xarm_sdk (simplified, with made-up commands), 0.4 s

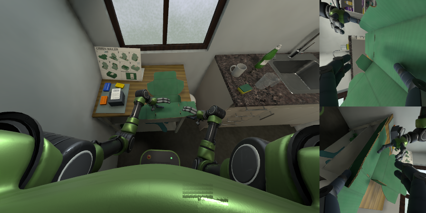R 456 -197 85, 36 80 -48, 20 44 88, 99, tips 0 -59 146, 12 57 147, -12 57 147. L 538 -25 67, 6 -91 -40, -1 40 -92, 98, tips 0 58 146, 12 -57 147, -12 -57 147. Base. Camera 94 2 864, 47 2 -88, 4 -100 0
right.set_servo_cartesian([456.2, -197.0, 84.8, 118.9, 0.2, 155.7])
right.set_gripper_position(668)
right.move_thumb(0.0, -59.2, 145.6)
right.move_index(11.5, 57.0, 146.5)
right.move_middle(-11.5, 57.0, 146.5)
left.set_servo_cartesian([538.1, -24.8, 67.5, -113.6, 0.9, -176.8])
left.set_gripper_position(661)
left.move_thumb(0.0, 57.7, 145.6)
left.move_index(11.5, -57.4, 147.2)
left.move_middle(-11.5, -57.4, 146.8)
base.move(0.0, 0.0, 0.0)

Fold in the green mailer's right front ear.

right.set_servo_cartesian([501.3, -162.2, 95.0, 120.0, 0.1, 166.2])
right.set_gripper_position(667)
right.move_thumb(0.0, -58.6, 145.7)
right.move_index(11.5, 57.4, 146.5)
right.move_middle(-11.5, 57.4, 146.5)
left.set_servo_cartesian([533.7, -23.5, 57.1, -114.1, 0.1, -176.8])
left.set_gripper_position(850)
left.move_thumb(0.0, 87.8, 134.6)
left.move_index(11.5, -57.7, 147.1)
left.move_middle(-11.5, -57.8, 146.8)
